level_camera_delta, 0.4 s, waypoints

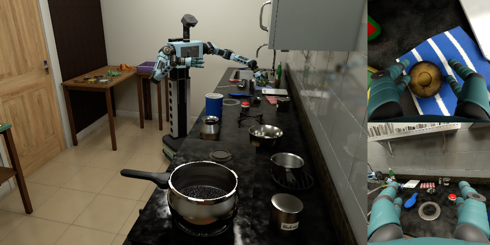R 137 402 2184, 100 7 1, 0 5 -100, 112, tips 19 -66 131, 19 66 131, -19 66 131, -19 -66 131. L 775 704 2674, 50 83 -23, -49 5 -87, 72, tips 19 44 131, 19 -44 131, -19 -46 131, -19 44 131. Base. Camera 735, 0 38 92, 100 1 0

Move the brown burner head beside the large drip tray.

R501500500500500500500 L501514504498499502501t500501500i500500500m500503501r500500500 B500500500
